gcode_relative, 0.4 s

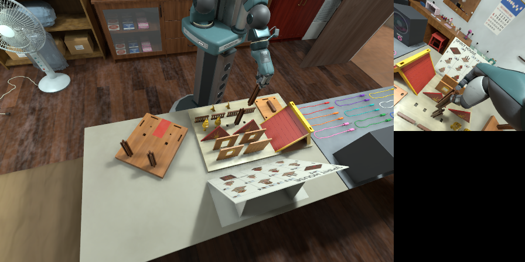R 207 530 1100, -11 5 -99, 45 89 0, 6, tips 15 31 124, 16 60 126, 6 44 64. Base. Camera 799 765 1588, -40 -37 -84, -76 64 8

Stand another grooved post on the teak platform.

G91 G1 X86.1 Y-30.3 Z-11.4 A0.2 B-0.3 C-9.2 S0.0
M100 (thumb) 0.1 2.7 -1.0
M100 (index) 0.0 -2.2 -0.9
